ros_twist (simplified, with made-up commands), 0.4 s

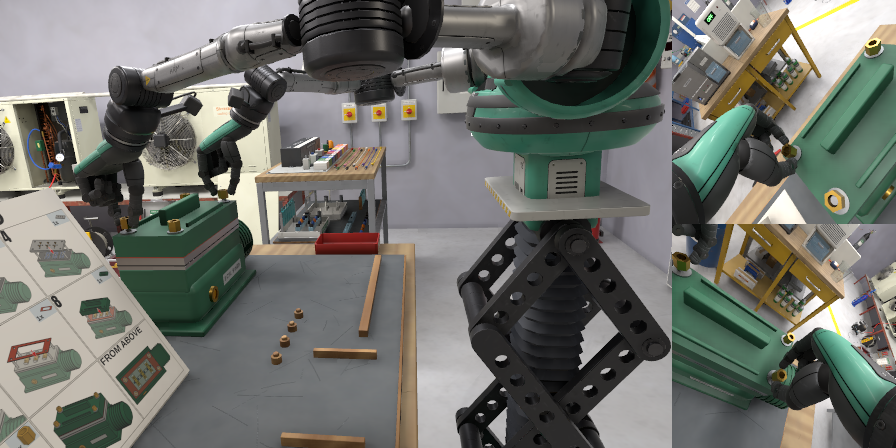R 578 -17 205, 0 0 -100, 100 -5 0, 11, tips 15 29 124, 15 66 126, 6 44 65, -10 42 58, -22 41 53. L 659 187 201, 2 -1 -100, -93 38 -2, 11, tips 15 -29 124, 16 -66 125, 7 -45 67, -10 -41 60, -22 -41 54. Base. Camera 214 852 374, 16 -95 -27, -99 -15 -6

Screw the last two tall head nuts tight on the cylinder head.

right_twist: {linear: {x: -0.012, y: 0.000, z: -0.001}, angular: {x: -0.01, y: 0.01, z: 0.00}}
right_gripper: {position: 0.012}
right_thumb: {thumb_x: 0.000, thumb_y: 0.000, thumb_z: 0.000}
right_index: {index_x: 0.000, index_y: 0.000, index_z: 0.000}
right_middle: {middle_x: 0.000, middle_y: -0.001, middle_z: 0.010}
right_ring: {ring_x: 0.000, ring_y: -0.001, ring_z: 0.011}
right_little: {little_x: 0.001, little_y: -0.003, little_z: 0.007}
left_twist: {linear: {x: -0.010, y: 0.004, z: 0.001}, angular: {x: 0.01, y: 0.03, z: 0.00}}
left_gripper: {position: 0.013}
left_thumb: {thumb_x: 0.000, thumb_y: 0.000, thumb_z: 0.000}
left_index: {index_x: 0.000, index_y: 0.000, index_z: 0.000}
left_middle: {middle_x: -0.002, middle_y: 0.000, middle_z: 0.003}
left_ring: {ring_x: 0.000, ring_y: 0.001, ring_z: 0.008}
left_little: {little_x: 0.000, little_y: 0.001, little_z: 0.008}
cmd_vel: {linear: {x: 0.000, y: 0.000}, angular: {z: 0.000}}
